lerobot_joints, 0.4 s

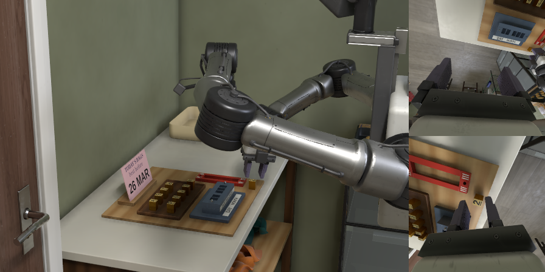R joints 92 63 -106 123 -110 79 -50, 452 -312 65, 18 -12 -98, -91 -40 -12, 34. L joints 107 17 -87 95 107 -97 79, 479 3 298, 0 0 -100, 0 -100 0, 94. Torso joints 292. Camera 91 1529 815, 25 -91 -32, -96 -27 1
{"right_j1.pos": 91.8, "right_j2.pos": 62.7, "right_j3.pos": -105.9, "right_j4.pos": 122.9, "right_j5.pos": -110.2, "right_j6.pos": 78.7, "right_j7.pos": -49.7, "right_grip.pos": 36, "left_j1.pos": 107.5, "left_j2.pos": 17.0, "left_j3.pos": -86.6, "left_j4.pos": 94.7, "left_j5.pos": 107.5, "left_j6.pos": -96.8, "left_j7.pos": 79.3, "left_grip.pos": 100, "t1.pos": 292.3}

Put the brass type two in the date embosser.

{"right_j1.pos": 89.9, "right_j2.pos": 62.1, "right_j3.pos": -102.2, "right_j4.pos": 116.7, "right_j5.pos": -97.6, "right_j6.pos": 79.3, "right_j7.pos": -36.6, "right_grip.pos": 36, "left_j1.pos": 107.5, "left_j2.pos": 17.0, "left_j3.pos": -86.6, "left_j4.pos": 94.7, "left_j5.pos": 107.5, "left_j6.pos": -96.8, "left_j7.pos": 79.3, "left_grip.pos": 100, "t1.pos": 292.1}
